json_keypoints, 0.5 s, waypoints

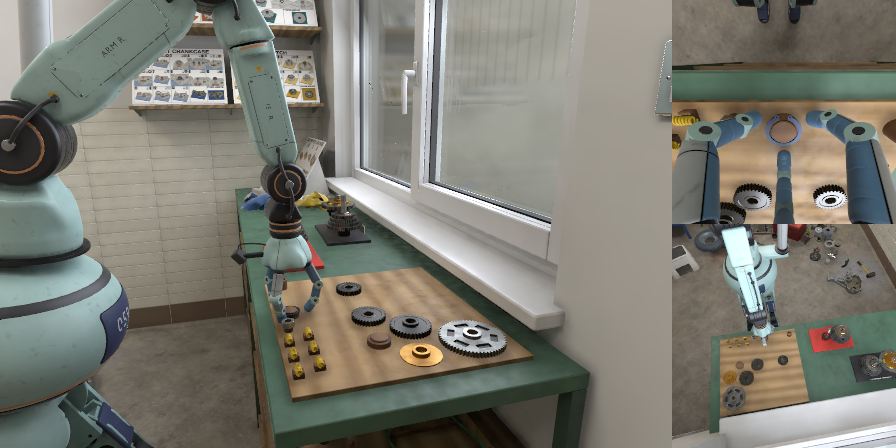R 364 27 28, 0 0 -100, 51 86 0, 58, tips 0 -37 147, 32 18 147, -32 19 147. Base. Camera 257 -753 403, 25 93 -26, 97 -26 -2
{"arm": {"points": [363.5, 26.4, 148.3, 343.6, -6.6, 28.2, 383.4, 60.2, 28.4], "thumb": [0.0, -37.1, 146.9], "index": [31.6, 18.5, 146.8], "middle": [-31.9, 18.6, 146.7]}, "base": [0.0, 0.0, 0.000]}

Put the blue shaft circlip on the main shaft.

{"arm": {"points": [363.4, 26.6, 146.4, 346.9, -0.8, 26.3, 380.2, 54.9, 26.6], "thumb": [0.0, -29.8, 146.9], "index": [26.6, 15.5, 146.8], "middle": [-26.3, 15.2, 146.7]}, "base": [-0.1, 0.2, 0.000]}
